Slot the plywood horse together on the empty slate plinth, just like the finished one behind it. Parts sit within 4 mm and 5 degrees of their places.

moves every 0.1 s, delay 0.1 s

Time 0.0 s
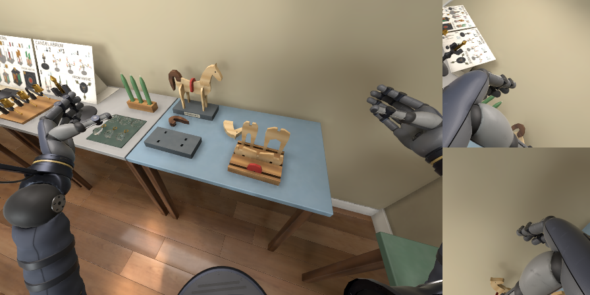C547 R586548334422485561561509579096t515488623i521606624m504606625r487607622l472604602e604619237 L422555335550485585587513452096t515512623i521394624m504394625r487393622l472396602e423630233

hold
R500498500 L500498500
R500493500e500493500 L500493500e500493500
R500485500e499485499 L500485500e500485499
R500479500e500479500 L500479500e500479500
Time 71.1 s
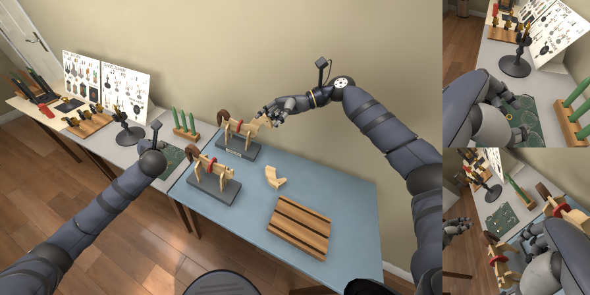C547 R538586365426541446457533584057t515498625i515596626m506544574r490541566l479539560e614576298 L440617366521563575596499473012t515473624i515434625m506456574r490459566l479461559e402613266

R497500501 L497501500
R498500500
hold
hold
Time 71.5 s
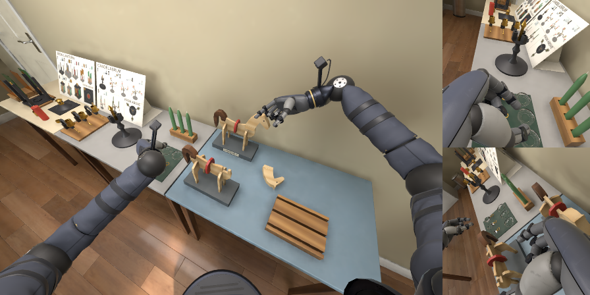C547 R538586365427541446457533584057t515498625i515596626m506544574r490541566l479539560e614576298 L439618366521563575596499473012t515473624i515434625m506456574r490459566l479461559e402612266

L501500500
hold
hold
hold
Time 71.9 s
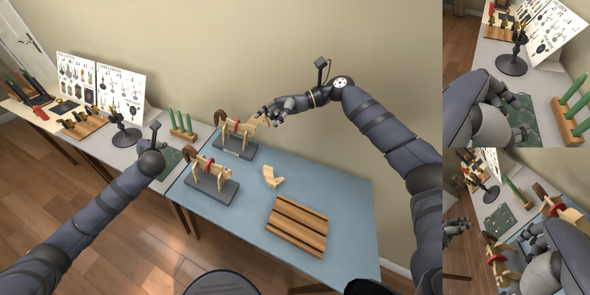C547 R538586365427541446457533584057t515498625i515596626m506544574r490541566l479539560e614576298 L439618366521563575596499473012t515473624i515434625m506456574r490459566l479461559e402613266

hold
R501505499505497499500t500507500i500494500
R502511497511492498500t500511500i500489500
R504517496518488497500t500511500i500490500
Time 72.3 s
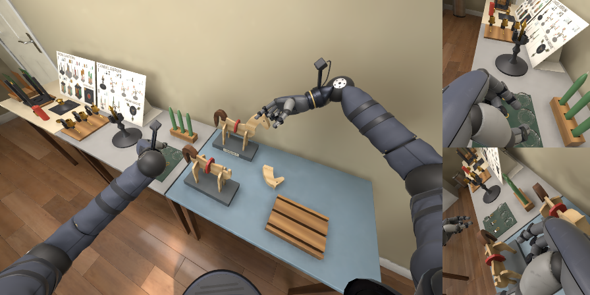C547 R538588364429544446454529584051t515502625i515592626m506544574r490541566l479539560e614576298 L439618366521563575596499473012t515473624i515434625m506456574r490459566l479461559e402613266

R505521494524485496500t500502500i500499500
R506525493527483495500t500508500i500493500m500500498r500500499l500500498
R507527492528483495500t500499500i500499500m500500501r500500501l500499500
R507528491529484495500t500506500i500493500m500500499r500500499l500500499
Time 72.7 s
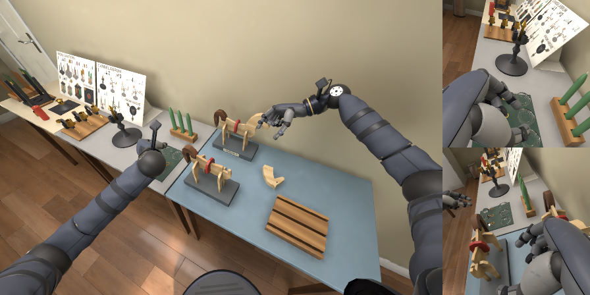C547 R541598362444567451437504577037t515511625i515583626m506544573r490541565l479539559e613580296 L439618366521563575596499473012t515473624i515434625m506456574r490459566l479461559e402613266

R507529490530484495500t500499500i500501500m500500501r500500501l500500501
R507529490530485495500e510508482
R507530490530486494500
R507532489531487493500
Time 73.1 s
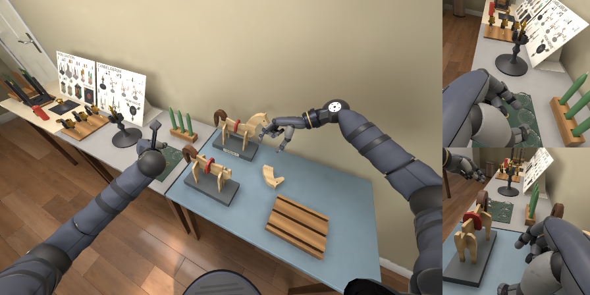C547 R544611359458587474421479557037t515511625i515583626m506544574r490540566l479539559e617584290 L439618366521563575596499473012t515473624i515434625m506456574r490459566l479461559e402613266

R508533488531488492500
R509533488530489490500
R508535488530490487500
R508536488529491485500
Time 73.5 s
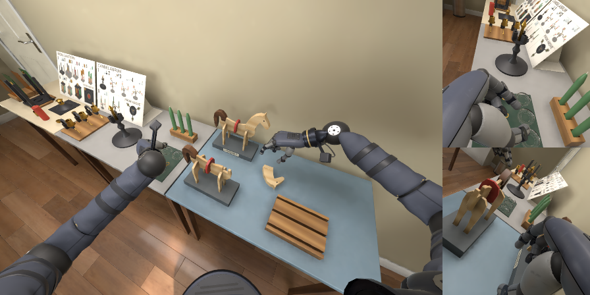C547 R549626356472595510409470530038t515511625i515583626m506544574r490541566l479539560e622587279 L439618366521563575596499473012t515473624i515434625m506456574r490459566l479461559e402613266

R507537488527492483500
R507538489525494481500
R507537491522495481500
R505532496516495484500e501503494
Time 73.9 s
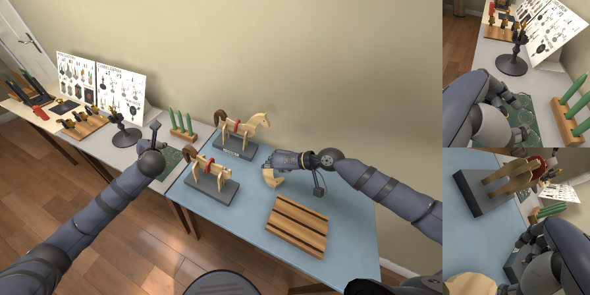C547 R553642352493589546401487510038t515511625i515583626m506544574r490541566l479539560e626588269 L439618366521563575596499473012t515473624i515434625m506456574r490459566l479461559e402613266

R503527501510497488500
R502518504505499493500
R501510503
R501504502501500500500
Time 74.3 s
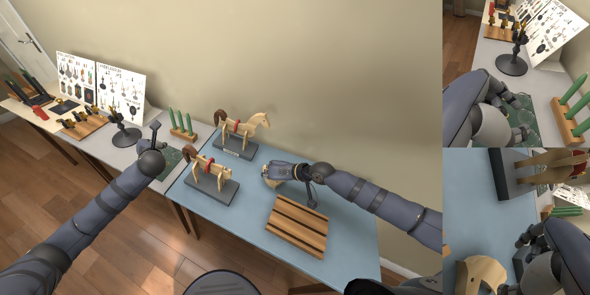C547 R554651353503582557400500505038t515511625i515583626m506544574r490541566l479539560e626590267 L439617366521563575596499473012t515473624i515434625m506456574r490459566l479461559e402612266

hold
hold
hold
R500505503
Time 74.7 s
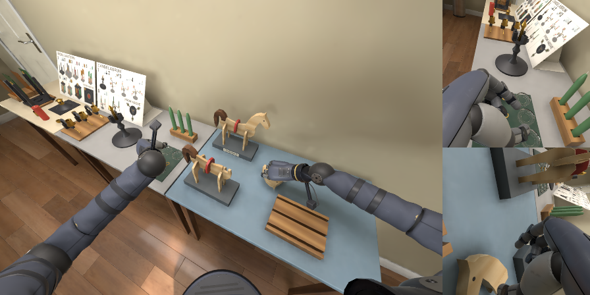C547 R555652354503582558400500505038t515511625i515583626m506544574r490541566l479539560e625591268 L439617366521563575596499473012t515473624i515434625m506456574r490459566l479461559e402612266

R501511507
R501517511
R501520514
R501519514
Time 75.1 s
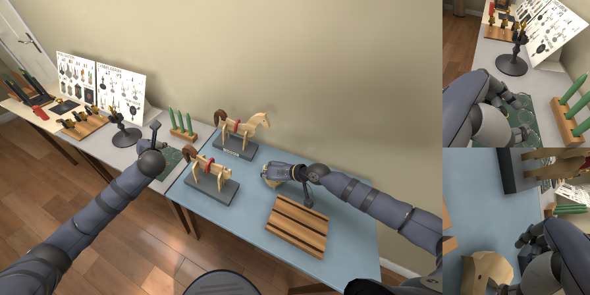C547 R555657357503582558400500505038t515511625i515583626m506544574r490541566l479539560e623593269 L439617366521563575596499473012t515473624i515434625m506456574r490459566l479461559e402612266

R501517512
R501514509
R501512508
R500508506
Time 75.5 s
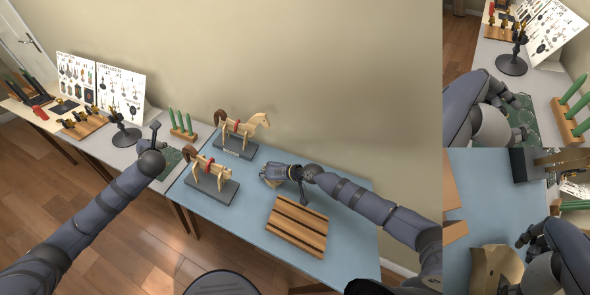C547 R555664362503582558400500505038t515511625i515583626m506544574r490541566l479539560e619598272 L439617366521563575596499473012t515473624i515434625m506456574r490459566l479461559e402612266

R500504503
R500501501
hold
R500500500
hold
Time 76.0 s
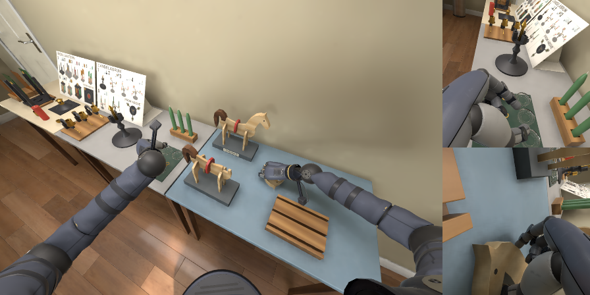C547 R555666363503582558400500506038t515511625i515583626m506544574r490541566l479539560e617599273 L439617366521563575596499473012t515473624i515434625m506456574r490459566l479461559e402612266

Rt500503500i500498500
Rt500504500i500497500
hold
Rt500503500i500496500
Rt500503500i500495500
Rt500503500i500494500
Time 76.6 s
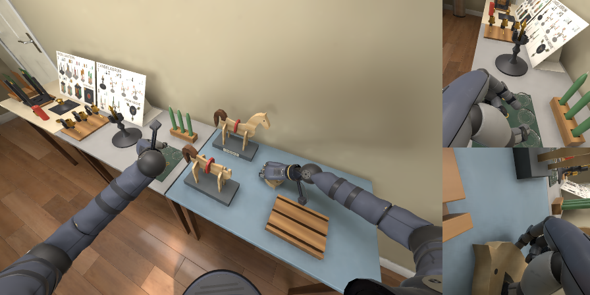C547 R555666363503582558400500506031t515515625i515579626m506544574r490541566l479539560e617599273 L439617366521563575596499473012t515473624i515434625m506456574r490459566l479461559e402612266

Rt500504500i500494500
Rt500505500i500493500
Rt500501500i500496500
Rt500506499i500492498m500500499r500500499l500500499
Rt501513497i502486496m500500497r500500497l500500497
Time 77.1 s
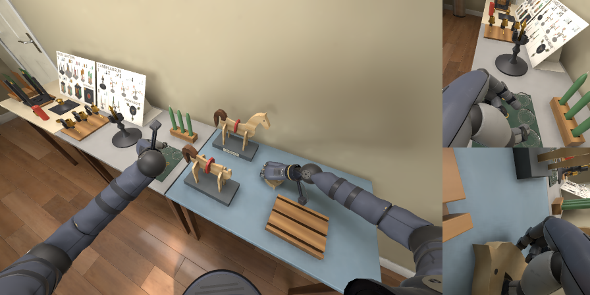C547 R555666363503582558400500506026t515517625i515574626m506544574r490541566l479539560e617599273 L439617366521563575596499473012t515473624i515434625m506456574r490459566l479461559e402612266

Rt501519496i502482495l501500497
R500499500m500500497r500500497
R500494500t501519496m500500497r500500497l501501498
R499487499499500500500m500500497l501500498
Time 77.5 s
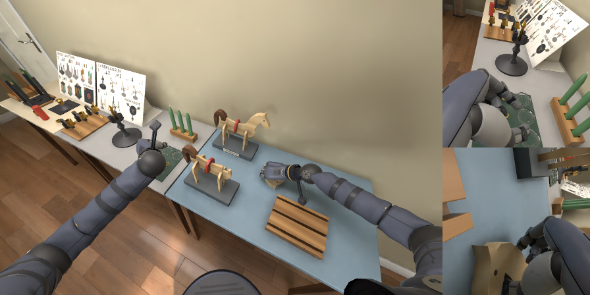C547 R555666363503582558400500506024t515518624i515571625m506544571r490540563l479539557e617599273 L439617366521563575596499473012t515473624i515434625m506456574r490459566l479461559e402612266

R495477498496501503500m500500497r500500497l500500498
R490469497493503507500t501518496m500500497l500500498
R481462494486505512500m500500497r499500497l500500498
R473457490480507517500
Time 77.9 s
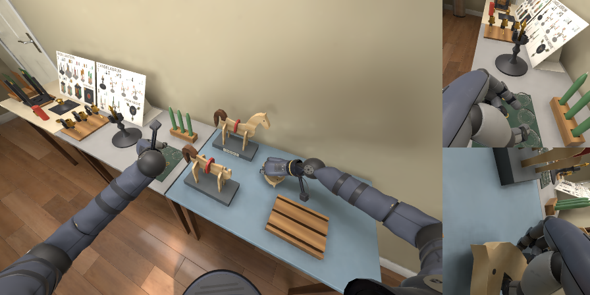C547 R553657362500585553400496508024t515518624i515572625m506544567r491540560l479540554e619596274 L439617366521563575596499473012t515473624i515434625m506456574r490459566l479461559e402612266

R467454489475507521500m500500497r500501498l500501498
R465454488472506522500
R464454488470505522500
R464455488469503521500m500501499r499501499l500501499
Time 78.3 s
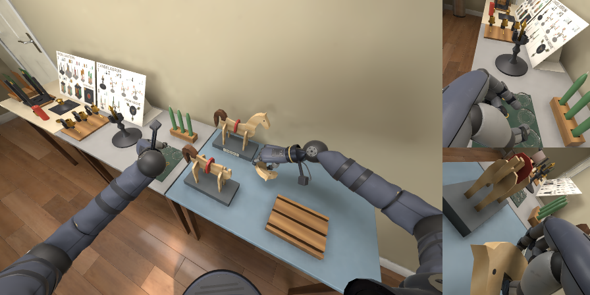C547 R539639356479595522406474523024t515518624i515571625m506544563r490541557l479541552e618594279 L439617366521563575596499473012t515473624i515434625m506456574r490459566l479461559e402612266

R463456489468500520500
R463457488468497519500e480501525
R463457488468494517500r500502499
R463459488469492515500
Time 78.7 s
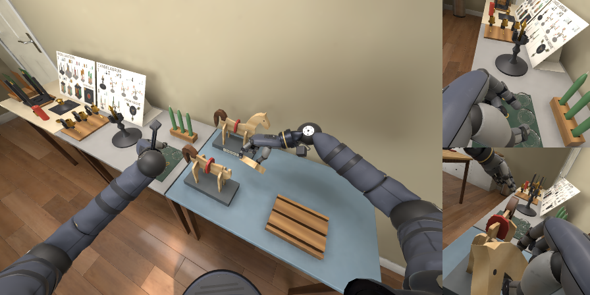C547 R523620349452585478416463539025t515518624i515571625m506545562r490542556l478542551e611595288 L439617366521563575596499473012t515473624i515434625m506456574r490459566l479461559e402612266

R467468490473492513500
R473481492479492510500
R483496494487495506500
R492508496493497503500
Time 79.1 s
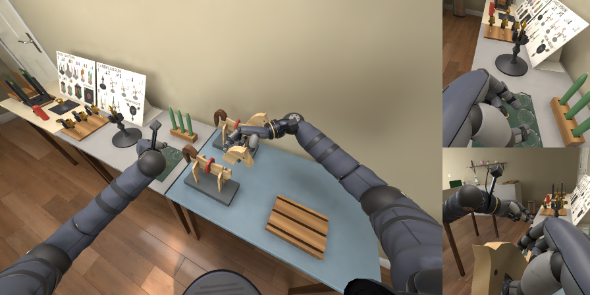C547 R509605343443559442418464544025t515518624i515571625m506545562r490543556l478542551e599597297 L439618366521563575596499473012t515473624i515434625m506456574r490459566l479461559e402613266

R498510498
R500507500
hold
R500501500
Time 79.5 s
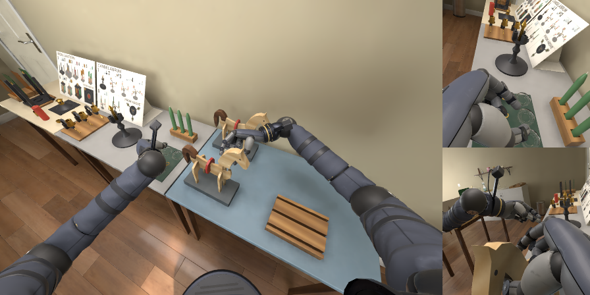C547 R506608342444553437417465544025t515518624i515571625m506545562r490543556l478542551e596599297 L439617366521563575596499473012t515473624i515434625m506456574r490459566l479461559e402613266

hold
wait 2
R500502500
R500504500
R499506500499500500500
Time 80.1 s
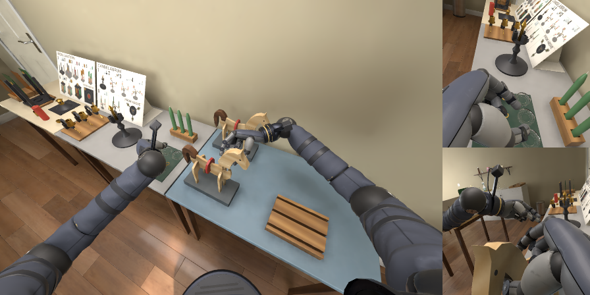C547 R506608342444554437417465544025t515518624i515571625m506545562r490543556l478542551e596600297 L439617366521563575596499473012t515473624i515434625m506456574r490459566l479461559e402613266

R500505500
R500505500
R500505500
R500505500
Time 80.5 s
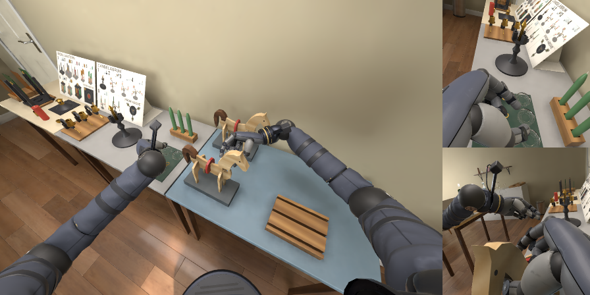C547 R506611342444553437418465545025t515518624i515571625m506545562r490543556l478542551e595600297 L439618366521563575596499473012t515473624i515434625m506456574r490459566l479461559e402613266

R500505500
R500505500
R500505500
R500505500
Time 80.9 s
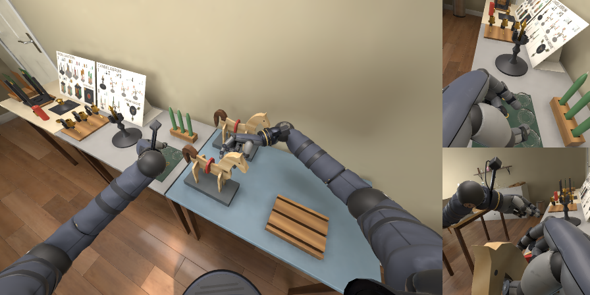C547 R506613342444553437417465544025t515518624i515571625m506545562r490543556l478542551e594601297 L439618366521563575596499473012t515473624i515434625m506456574r490459566l479461559e402613266

R500505500
R500505499
R500505499
R500504500
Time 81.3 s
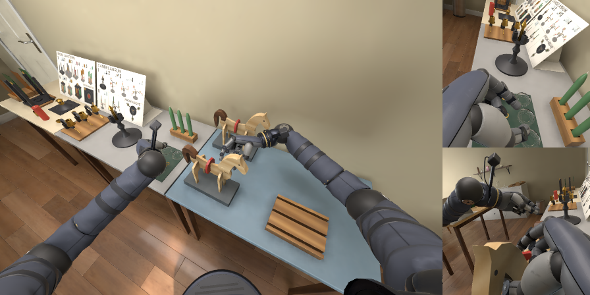C547 R506615342444553437417465544025t515518624i515571625m506545562r490543556l478542551e594602296 L439618366521563575596499473012t515473624i515434625m506456574r490459566l479461559e402613266

R500504500
R500505500
R500505500
R500503500
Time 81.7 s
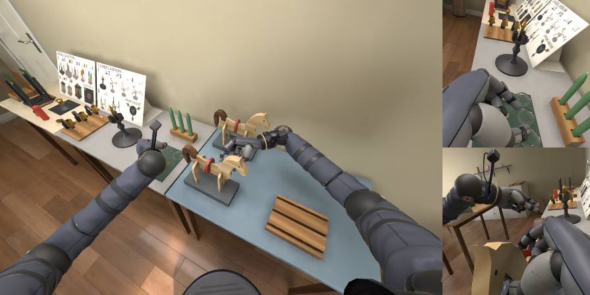C547 R506618342444553437418465545025t515518624i515571625m506545562r490543556l478542551e593603296 L439618366521563575596499473012t515473624i515434625m506456574r490459566l479461559e402613266

hold
hold
R500500500
hold
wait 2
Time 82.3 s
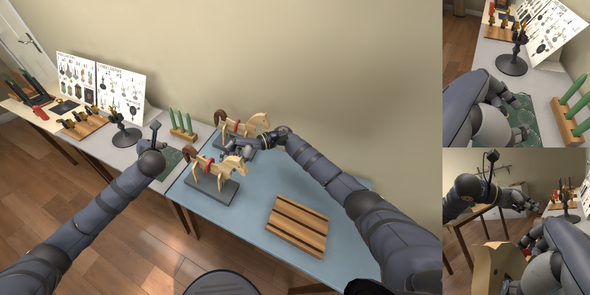C547 R506618342443553437418465544024t515519624i515572625m506545562r490543556l478542551e593603296 L439617366521563575596499473012t515473624i515434625m506456574r490459566l479461559e402613266

R500500500
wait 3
Rt500514498i502487498
Rt500505499i501495499
Rt500499500i500501500
Rt500498500i499502500
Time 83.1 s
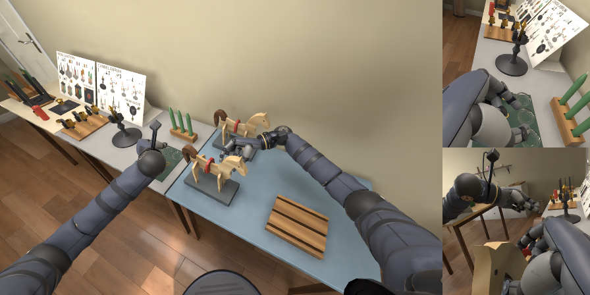C547 R506618342443553437418465544026t515518624i515573625m506545562r490543556l478542551e593603296 L439617366521563575596499473012t515473624i515434625m506456574r490459566l479461559e402613266

Rt500497500i499503500
Rt500496500i500504500
Rt500492500i500509500m500499505r500498504l500499504
Rt500494500m500499506r500499503l500499503
